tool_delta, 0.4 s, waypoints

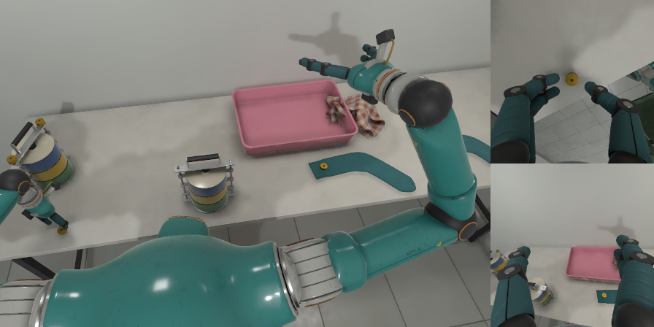R 195 414 576, -35 29 89, 94 9 34, 126, tips 0 -75 146, 12 74 147, -12 74 147. L -584 929 452, 0 100 2, 89 1 -45, 38, tips 0 28 145, 12 -27 146, -12 -27 147. Base. Camera 987, 0 81 59, 100 0 0

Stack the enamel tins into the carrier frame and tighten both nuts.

R500499500500500500500 L493503534500501500489t500495499i500503499m500504499 B500500500
